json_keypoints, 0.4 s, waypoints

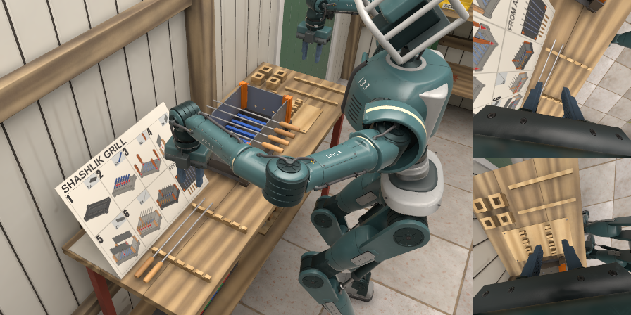R 308 -360 218, 0 0 -100, -97 24 0, 38. L 513 328 193, 0 0 -100, -100 7 0, 38. Base. Camera 161 1125 1041, 20 -72 -67, -96 -28 0
{"right": {"points": [308.1, -360.4, 337.9, 335.7, -367.3, 217.8, 279.6, -353.2, 218.0]}, "left": {"points": [513.1, 328.1, 312.8, 483.7, 330.1, 192.9, 541.6, 326.1, 192.6]}, "base": [0.0, 0.0, 0.000]}

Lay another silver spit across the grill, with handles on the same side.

{"right": {"points": [308.2, -360.3, 338.1, 335.8, -367.2, 218.0, 279.7, -353.1, 218.2]}, "left": {"points": [528.0, 398.6, 255.8, 500.4, 407.1, 135.7, 556.3, 391.7, 135.8]}}
